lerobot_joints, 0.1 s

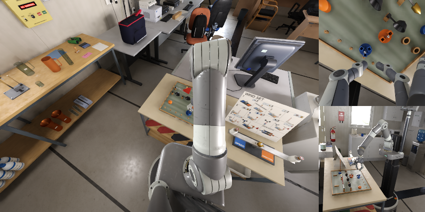R joints -26 40 -29 118 25 34 34, 534 0 134, 2 -5 -100, 35 -93 5, 22, tips 0 -24 176, 30 125 157, 0 21 178, -30 125 157. Torso joints 870. Base. Camera 7 174 925, 52 14 -85, 25 -97 0
{"j1.pos": -26.4, "j2.pos": 40.1, "j3.pos": -29.0, "j4.pos": 117.7, "j5.pos": 24.8, "j6.pos": 33.7, "j7.pos": 34.4, "grip.pos": 14, "thumb_x.pos": 0.0, "thumb_y.pos": -24.1, "thumb_z.pos": 176.1, "index_x.pos": 30.3, "index_y.pos": 124.5, "index_z.pos": 157.2, "middle_x.pos": 0.0, "middle_y.pos": 21.1, "middle_z.pos": 177.8, "ring_x.pos": -30.3, "ring_y.pos": 125.1, "ring_z.pos": 156.6, "t1.pos": 870.3, "forward.pos": 0.0, "left.pos": 0.0, "turn_left.pos": 0.0}

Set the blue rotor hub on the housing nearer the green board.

{"j1.pos": -29.2, "j2.pos": 42.9, "j3.pos": -29.0, "j4.pos": 115.7, "j5.pos": 27.0, "j6.pos": 33.9, "j7.pos": 37.1, "grip.pos": 14, "thumb_x.pos": 0.0, "thumb_y.pos": -24.2, "thumb_z.pos": 175.7, "index_x.pos": 30.3, "index_y.pos": 123.8, "index_z.pos": 157.6, "middle_x.pos": 0.0, "middle_y.pos": 21.6, "middle_z.pos": 178.0, "ring_x.pos": -30.3, "ring_y.pos": 125.5, "ring_z.pos": 156.7, "t1.pos": 869.8, "forward.pos": 0.0, "left.pos": 0.0, "turn_left.pos": 0.0}
